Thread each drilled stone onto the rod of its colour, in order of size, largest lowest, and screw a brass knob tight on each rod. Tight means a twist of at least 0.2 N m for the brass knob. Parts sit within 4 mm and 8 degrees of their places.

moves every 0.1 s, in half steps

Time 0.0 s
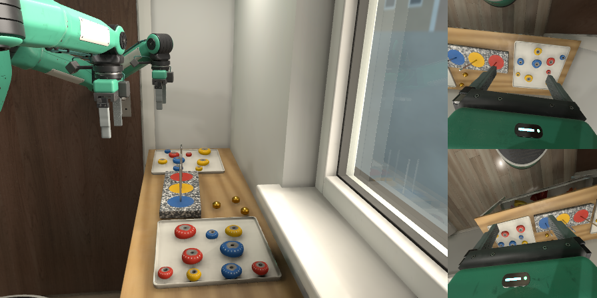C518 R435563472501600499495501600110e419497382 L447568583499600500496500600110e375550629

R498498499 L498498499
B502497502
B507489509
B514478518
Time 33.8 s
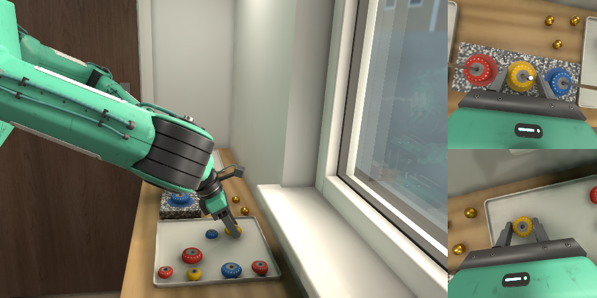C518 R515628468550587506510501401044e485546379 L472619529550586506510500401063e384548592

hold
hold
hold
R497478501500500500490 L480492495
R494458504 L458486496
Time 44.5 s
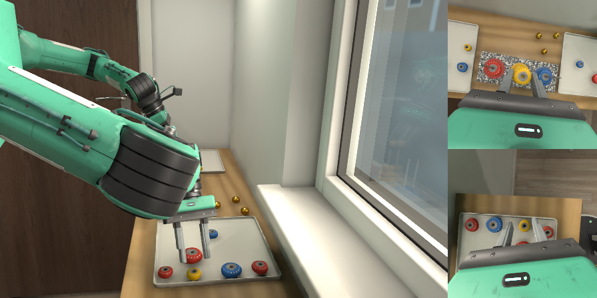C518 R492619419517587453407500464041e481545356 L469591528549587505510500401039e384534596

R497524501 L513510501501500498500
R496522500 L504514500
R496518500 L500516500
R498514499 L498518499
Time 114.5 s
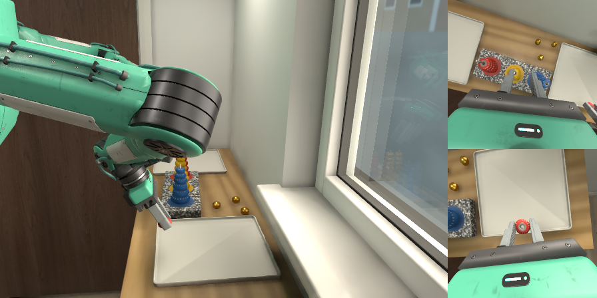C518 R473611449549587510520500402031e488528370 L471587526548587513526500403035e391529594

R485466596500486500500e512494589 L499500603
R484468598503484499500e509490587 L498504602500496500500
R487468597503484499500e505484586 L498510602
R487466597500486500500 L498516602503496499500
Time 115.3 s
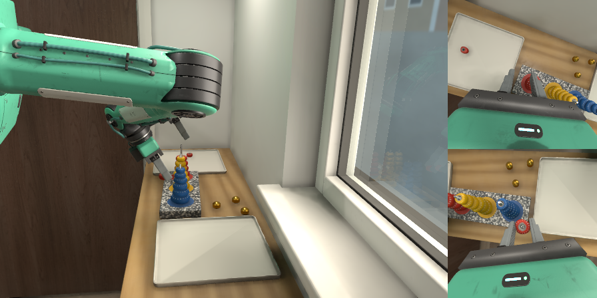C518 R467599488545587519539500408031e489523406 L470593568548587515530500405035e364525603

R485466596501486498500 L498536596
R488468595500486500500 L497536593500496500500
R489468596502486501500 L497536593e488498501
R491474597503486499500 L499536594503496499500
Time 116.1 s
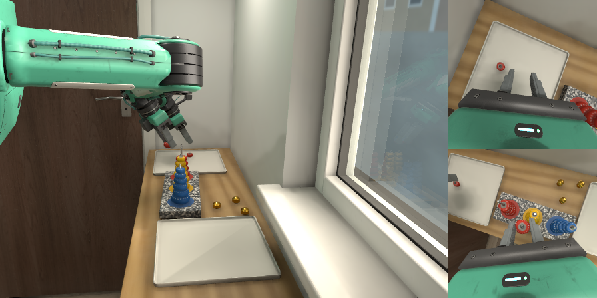C518 R463588533540587528557500418031e479519436 L470610611547587517534500406035e358527604

R512498567503492499500 L498524563502498501500
R511500549 L498516548
R509500537503496499500 L500510535501498498500
R507500527 L497508525
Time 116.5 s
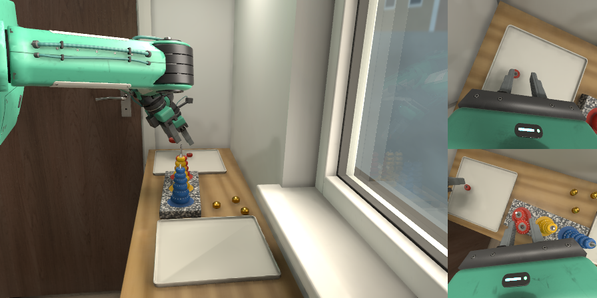C518 R466589546539587531561500421031e474520443 L469615623547587518535500406035e359529603

R504498520 L498506519
R502498510500500500500 L500502511
R500498504 L498500504
hold
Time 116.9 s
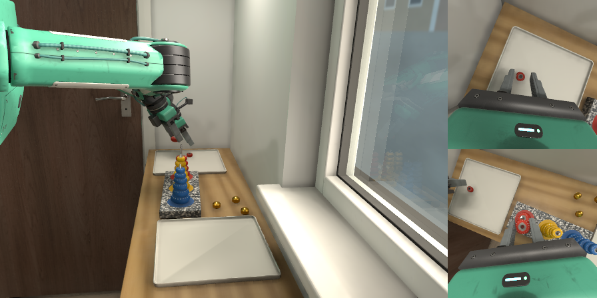C518 R466589549539587531561500421031e472521446 L469616626547586518536500407035e360529603

L498496499
hold
R499498497
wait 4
R498498495 L500496496
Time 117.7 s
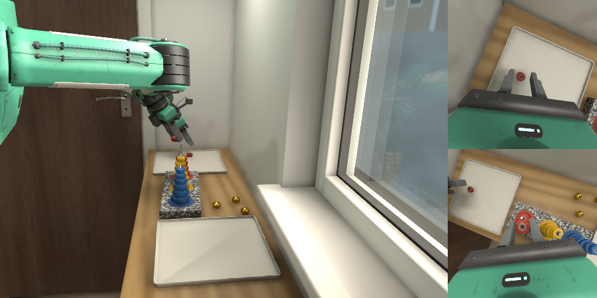C518 R466589549539587531561500421031e472521446 L469616626547586518536500407035e360529603

L501494494
R500496496
R500496496 L497496497
hold
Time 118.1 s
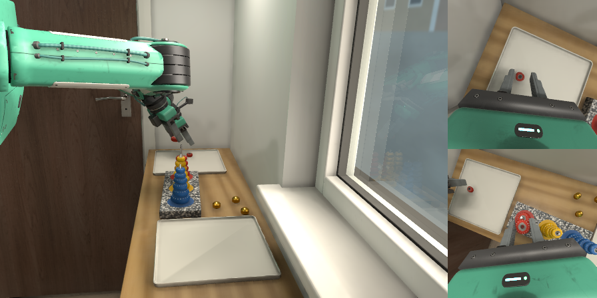C518 R466589549539587531561500421031e472521445 L470616626547586518536500407035e360529603

hold
R504498502 L499502497
R509500509 L499510497
R514504513 L499518497
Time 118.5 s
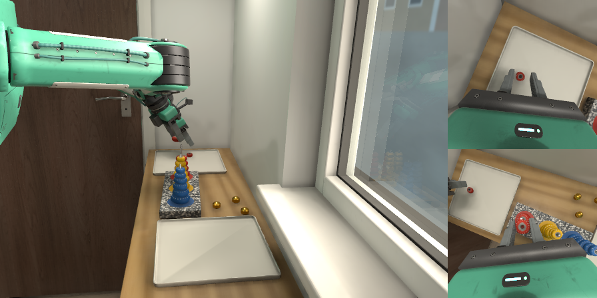C518 R467589550539587531561500421031e472521446 L469617626547586518536500407035e360530603

R516506514 L499522497
R513508510 L497524497
R508510506 L497524497
R502514501 L499522497
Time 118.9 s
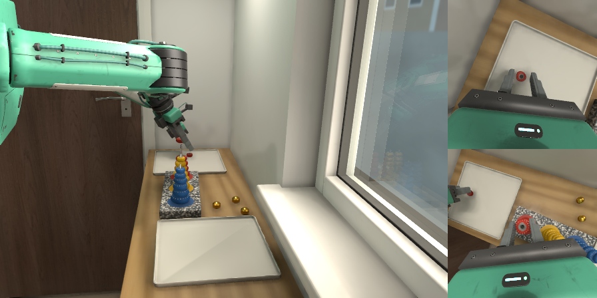C518 R470591553539587531561500421031e471523448 L469623626547586518536500407035e362532602

R501516498 L499518497
R499518497 L497516497
R497518497 L499514497
R496522498 L499510497
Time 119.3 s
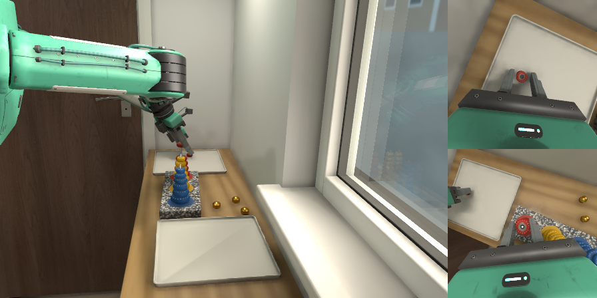C518 R471595553539587531561500421031e470525448 L469627626547586518536500407035e363534602

R499526497 L499508497
R499528497 L499506497
R497526497 L499506497
R497520497 L497504497e514502498
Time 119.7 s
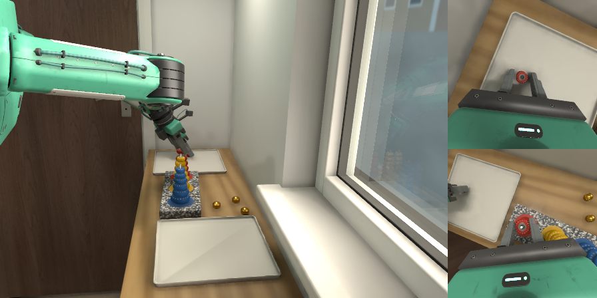C518 R471602553539587531561500421031e469529449 L469629626547586518536500407035e364535601

R499510497 L497502497
R499502497
hold
R499500497500500500513 L499496497500500500484
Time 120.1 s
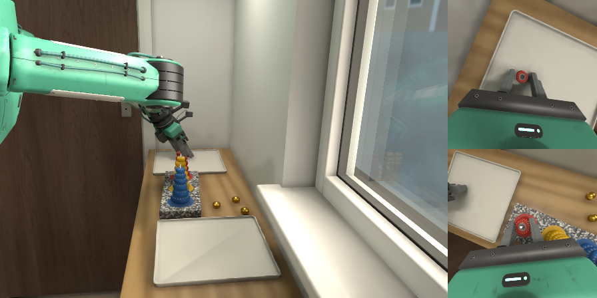C518 R470603553539586531561500421031e468530449 L469630626547586518536500407035e365535601

hold
hold
hold
hold
hold
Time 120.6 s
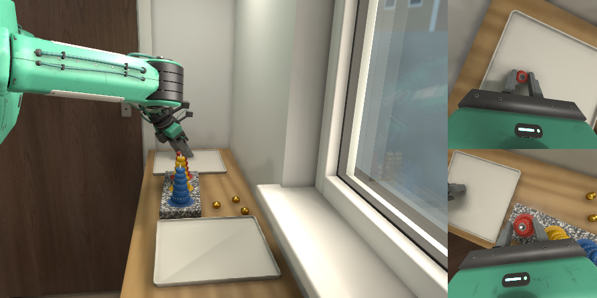C518 R471604553539587531561500421044e468530449 L469630626547587518536500407025e365535601

R484490486 L497482497500500500490
R470482473500498500500 L499466493
R456468456499490502500 L498446479502502501500
R455460440496478505493 L496436461
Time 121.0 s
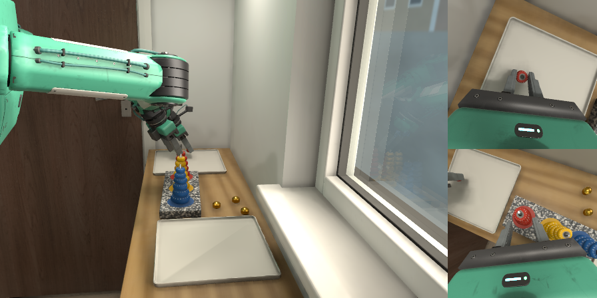C518 R464599547537587532565500424040e472528445 L469622624547587518535500406025e362532602

R493462433491458509500 L493438442500504500500
R538468436486438511500e551462416 L494446427500508500500
R565474439484426510500e544456421 L493456422500508500500
R569480445482422510500e532466435 L493458422500508500500
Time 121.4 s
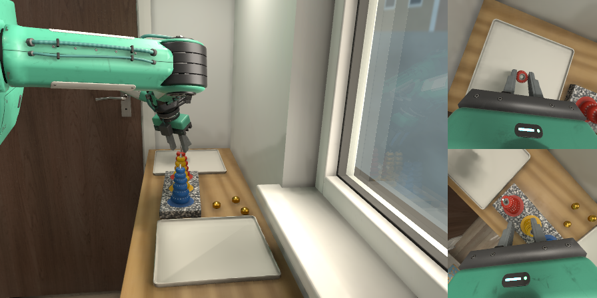C518 R472593534515593535592499461037e482519429 L468612609548586516531501405025e357528604

R569488450480422506500 L492460426498508499500
R566496451479418504500 L494458427498510499500
R565508448476414500500 L493458424499510502500
R569518445476408496500 L494456421500510500500
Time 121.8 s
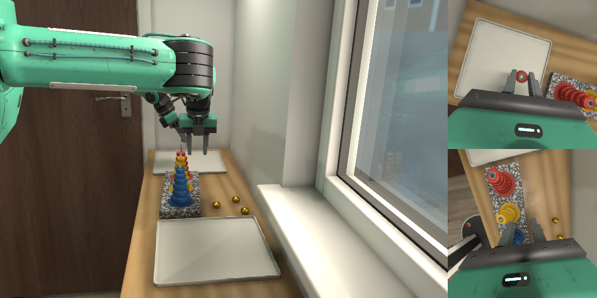C518 R486594524496598521598500520037e485518421 L467603593549587512524500403025e355525604

R567528445475404491500 L493456418500510500500
R564538446477402487500 L491456417500510500500
R566542446480402482500 L492456415500510500500e515488500
R566544446483404479500 L493460413500510500500
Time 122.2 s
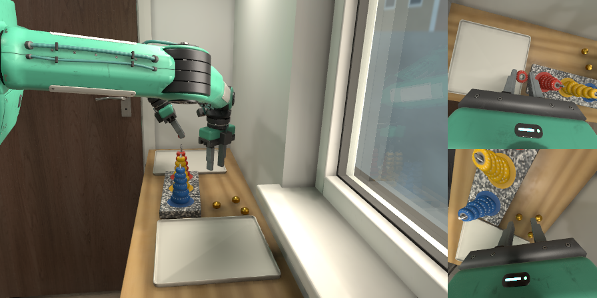C518 R499601515496600504568500573037e484522424 L466595578550586509518500402025e355523604

R565546448488410479500 L492468415500510500500
R564546450492416479500 L492476420499508502500
R561540453494428480500 L494484431500506500500
R552534458497444483500 L496490441500504500500
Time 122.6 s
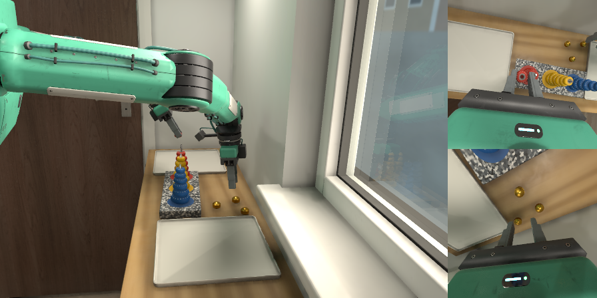C518 R513611505511599499514500599037e485525420 L466590562550587506512500401025e360523604

R541528468499458487500 L495496452
R531522475500468489500 L496498461500502500500
R522516479501480494500 L495498472500502500500
R516510483502488496500 L496498479
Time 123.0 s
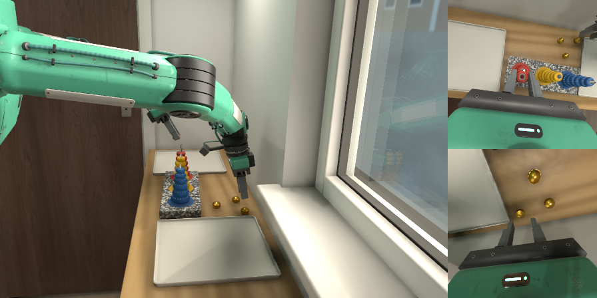C518 R521616499518598502488500599037e486526416 L465590554550587506510500401025e363524603

R512506488 L498498484
R508504493500498500500 L499500488
L499498493
R499498497 L497498497
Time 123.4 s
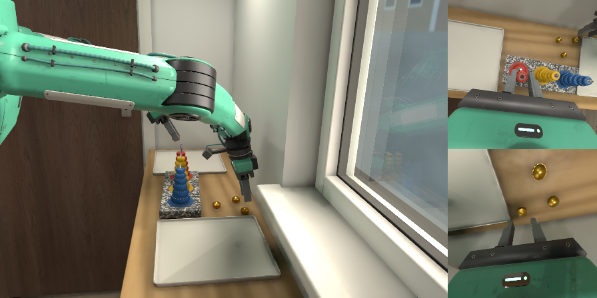C518 R523617498519598503486500599037e486527415 L465590552550587505510500401025e365525603

hold
hold
R499498497
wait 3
R498504499 L504498500
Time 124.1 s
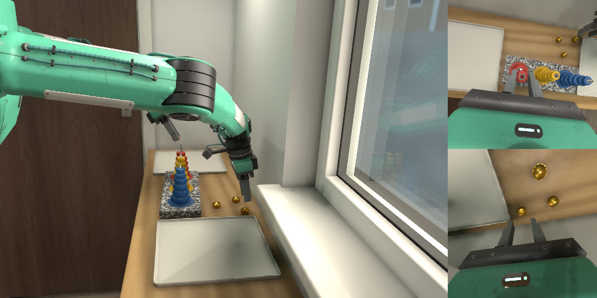C518 R523617498519598503487500599037e486527414 L465590552550587505510500401025e365525603

R496510498 L511500500
R496520498 L515502500
R496526498 L517506501
R496526498 L514508502
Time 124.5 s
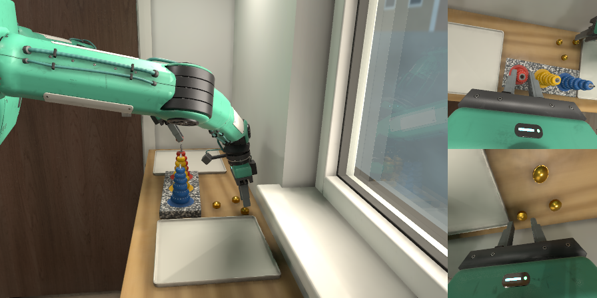C518 R523621498518598503487500599037e486530416 L468591553549587505510500401025e367526602

R496524498 L509510500
R497520497 L503512499
R497518497 L499516497
R499514497 L499518497
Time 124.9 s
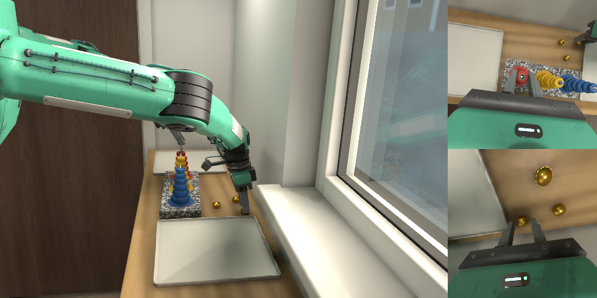C518 R523626498519598503487500599037e485533417 L469594553550587505510500401025e368527602

R498512499 L499520497
R498508499 L497522497
R496506498 L497520497
R499506497 L499514497
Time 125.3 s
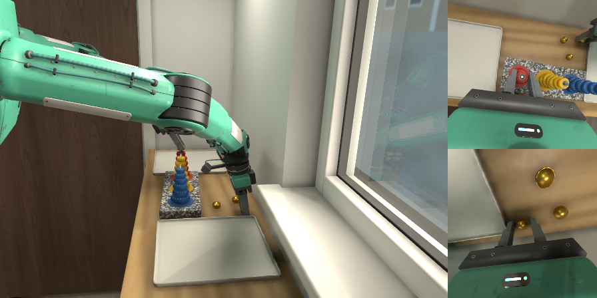C518 R523629498519598503486500599037e484535417 L469599553550587505510500401025e368529602

R499504497 L499510497
hold
hold
hold
R499498497500500500480 L498498499500500500513
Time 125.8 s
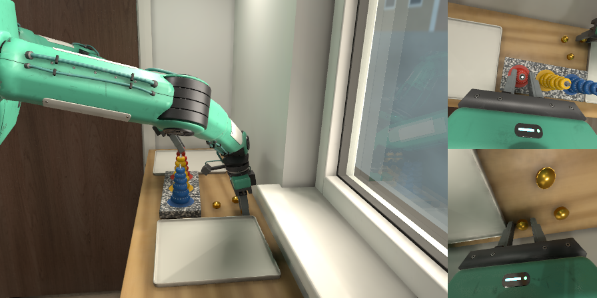C518 R523630498519598503486500599037e484535418 L469601553550587505510500401025e369530601

hold
hold
hold
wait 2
R497484497 L497480497
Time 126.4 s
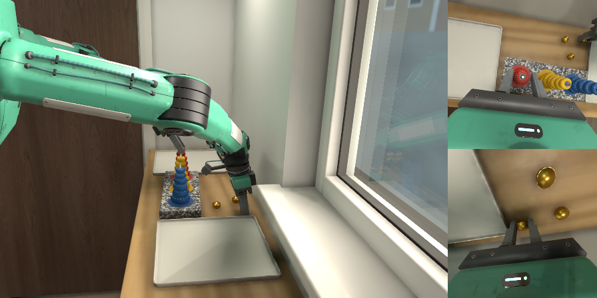C518 R523630498518598503486500599025e484535418 L469601553549587505510500401038e368530601

R495466498 L493460497500498500500
R485444500501490498500 L495438496499490502500e508474501
R469432501500480500500 L504432495499478508500e529468498
R456436500500470500500 L536462499497458516500e574486483
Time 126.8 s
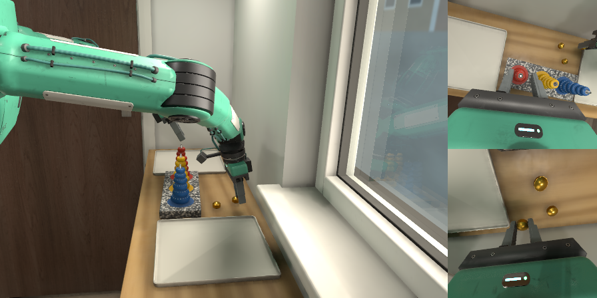C518 R518618498519598504477500597025e486528414 L470589553546588510522500402038e370525602

R449448501500464500500 L567504502495440522500
R448458503500460500500 L582530498489428524500
R450458504501460503500 L577534491486424522500
R451458502501460503500 L563532478484422521500
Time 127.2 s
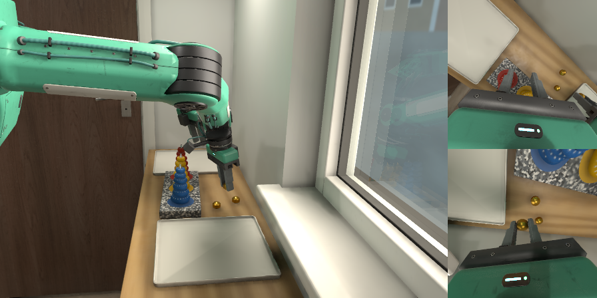C518 R508609499516598510450500587025e489521409 L486595553522596519568499427038e394528593

R451458502500460500500 L552530467480422520500
R453462503500460500500 L546530457477422516500
R454464504500462500500 L542532451475422511500
R454464504500462500500 L539532447475422506500e552536444
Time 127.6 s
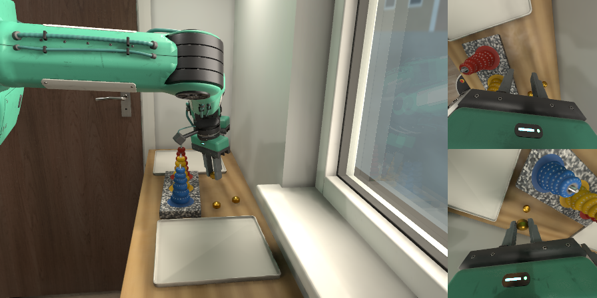C518 R498602500513598514427500569025e490516405 L496602544502600508597500476038e410536580

R453462503500460500500 L538532445474424504500e539532452
R453460503500460500500e502476495 L537530442471422500500
R451460502500462500500e500478500 L536532440473422497500
R453462503500466500500e500482500 L537532438475428493500
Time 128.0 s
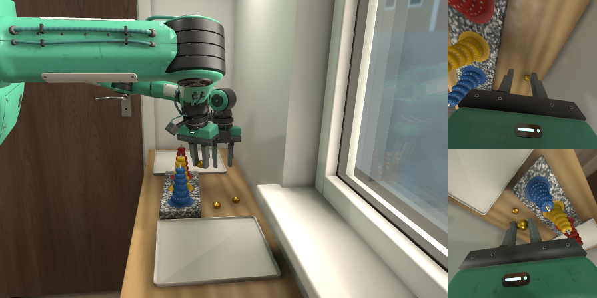C518 R488594501509598517411500545025e490510404 L505609532503599490595500532038e417543571

R454466504500470500500e499484502 L536532440478434490500
R458470505502474501500 L533526447483444490500
R460474506502478501500 L527522455487456490500
R467478505500484500500 L525516465491468491500
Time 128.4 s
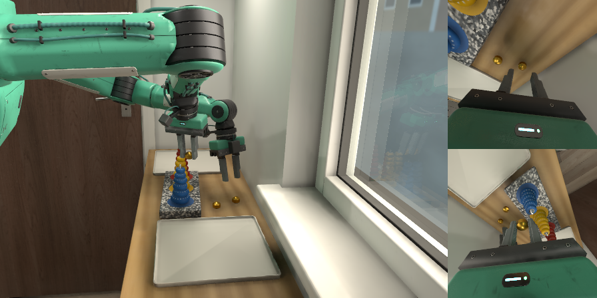C518 R480588502505598519404500528025e490507404 L512615522516597482576500565038e418550566

R472484505500490500500 L519514473494476495500
R478490505500494500500 L514510480495486496500
R482494505 L511506485497494497500
R488498503 L507502490
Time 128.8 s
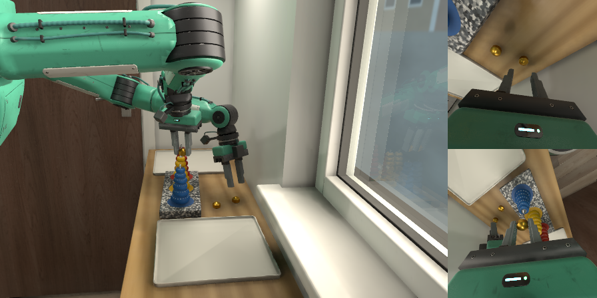C518 R476587503505598519403500525025e489506405 L515617518520596480570500571038e419553563

R492498503 L502502495
L500500496
R498498499 L499498497
hold
hold
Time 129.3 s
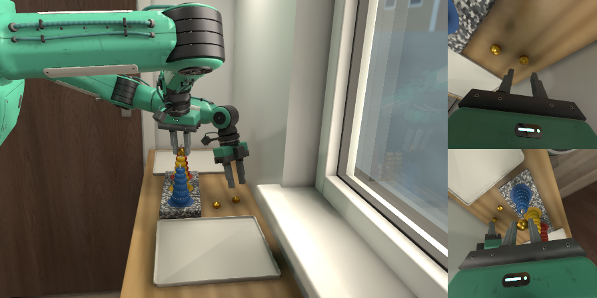C518 R475587503505598519403500525025e489506406 L516618518520596480570500571038e419553562

hold
hold
L497498501
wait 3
L496514500
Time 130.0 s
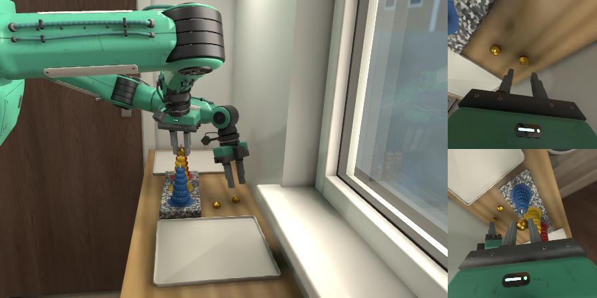C518 R475587503505598519403500525025e489506406 L516618518520596480570500571038e419553562

L492530503
L491542505
L494542504
L497536501
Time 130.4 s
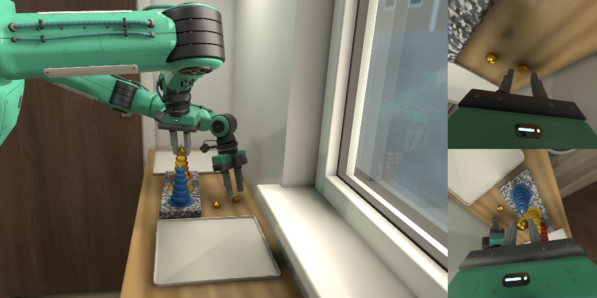C518 R475587503505598519403500525025e489506406 L515624519520596480570500571038e418557561

L498526499
L498518499
L498512499
hold
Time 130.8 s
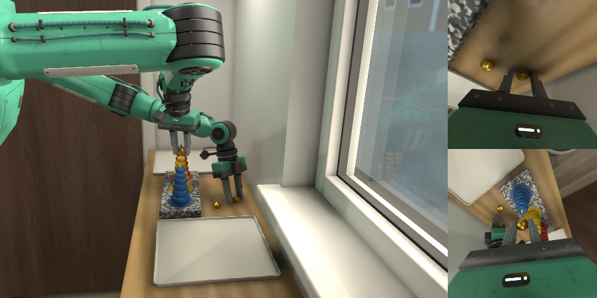C518 R475587503505598519403500525025e489506406 L515631519520596480570500571038e418559560

hold
L498498499500498500479
hold
hold
